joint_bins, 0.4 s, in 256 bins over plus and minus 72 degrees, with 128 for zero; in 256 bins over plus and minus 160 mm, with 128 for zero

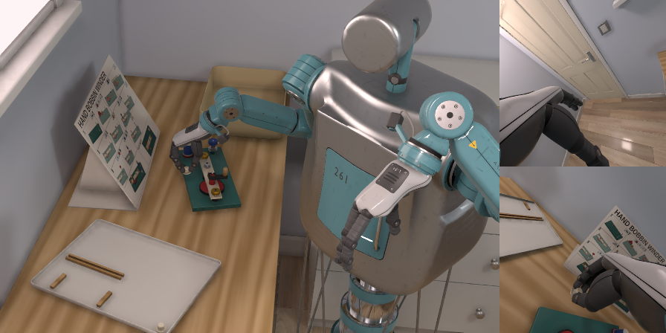R joints -36 13 55 139 29 -79 23, 195 -519 129, 0 0 -100, 67 -74 0, 6, tips 14 35 124, 24 56 125, 7 57 125. L joints 106 56 -51 116 84 -111 54, 426 267 504, 0 0 -100, -100 0 0, 96, tips 15 12 123, 21 -106 124, 4 -106 125. Torso joints 343. Base. Camera 1133 766 1188, -56 -62 -55, -76 65 5

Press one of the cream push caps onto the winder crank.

108 110 141 122 148 153 107 0 128 128 128 128 128 128 128 128 128 128 128 128 128 128 128 128 255 128 128 128 128 128 128 128 128 128 128 128 128 128
